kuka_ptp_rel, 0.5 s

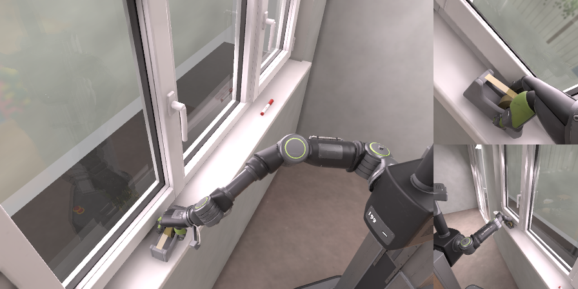R joints 101 24 52 54 73 54 -98, 698 -221 36, 10 -8 -99, 79 -60 13, 54, tips 16 17 113, 25 87 113, 6 86 114, -11 86 111, -28 84 97. Torso joints 845. Camera 711 351 952, -20 -70 -68, -96 28 1

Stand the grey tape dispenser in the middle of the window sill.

PTP_REL {A1 7.56, A2 5.32, A3 -0.24, A4 9.70, A5 -0.08, A6 3.95, A7 0.23}
GRIP(37.8)
SET_thumb({thumb_x -0.1, thumb_y 1.0, thumb_z -1.2})
SET_index({index_x -0.2, index_y -1.2, index_z -0.9})
SET_middle({middle_x -0.2, middle_y -1.3, middle_z -0.1})
SET_ring({ring_x 0.0, ring_y -1.8, ring_z -0.1})
SET_little({little_x -0.2, little_y -3.2, little_z 0.5})
